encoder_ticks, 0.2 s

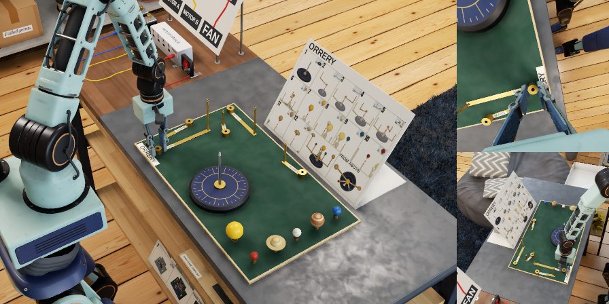R joints -30 38 -1 122 0 20 -62, 381 193 33, 1 0 -100, -100 -1 -1, 23. Torso joints 410. Base. Camera -186 -1033 1242, 41 61 -68, 84 -55 1
1711,2475,2040,3440,2050,2274,1348,23,410,0,0,2048

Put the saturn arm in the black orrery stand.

1712,2455,2040,3444,2049,2290,1348,0,410,0,0,2048
